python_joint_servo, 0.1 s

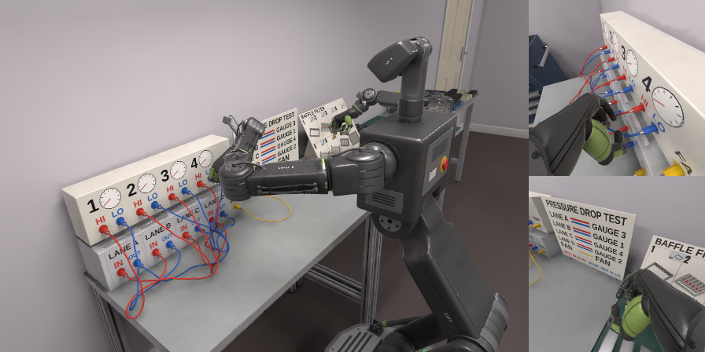R joints 69 82 -66 88 120 -58 -3, 481 -397 202, -9 50 -86, 98 18 0, 4, tips 18 33 106, 18 61 108, 6 43 74, -10 40 66, -22 39 59. L joints 85 39 -77 99 49 -110 150, 574 242 212, 48 -13 -87, 0 -99 15, 9, tips 17 -30 106, 18 -65 108, 6 -43 75, -10 -40 66, -21 -39 60. Torso joints 425. Base. Camera -333 972 738, 62 -66 -42, -74 -66 -6
right.servo_j([1.210, 1.429, -1.152, 1.533, 2.086, -1.019, -0.056])
right.gripper.move(0.004)
right.move_thumb(0.018, 0.033, 0.106)
right.move_index(0.018, 0.061, 0.108)
right.move_middle(0.006, 0.043, 0.074)
right.move_ring(-0.010, 0.040, 0.066)
right.move_little(-0.022, 0.039, 0.059)
left.servo_j([1.476, 0.679, -1.351, 1.724, 0.847, -1.928, 2.620])
left.gripper.move(0.009)
left.move_thumb(0.017, -0.030, 0.106)
left.move_index(0.018, -0.065, 0.108)
left.move_middle(0.006, -0.043, 0.075)
left.move_ring(-0.010, -0.040, 0.066)
left.move_little(-0.021, -0.039, 0.060)
torso.move(0.425)
base.move(0.000, 0.000, 0.000)

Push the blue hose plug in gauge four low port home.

right.servo_j([1.211, 1.428, -1.152, 1.530, 2.085, -1.020, -0.056])
right.move_middle(0.007, 0.044, 0.074)
right.move_little(-0.021, 0.039, 0.059)
left.servo_j([1.498, 0.883, -1.297, 1.914, 0.948, -1.904, 2.572])
left.gripper.move(0.014)
left.move_thumb(0.016, -0.025, 0.106)
left.move_index(0.017, -0.070, 0.108)
left.move_middle(0.007, -0.043, 0.075)
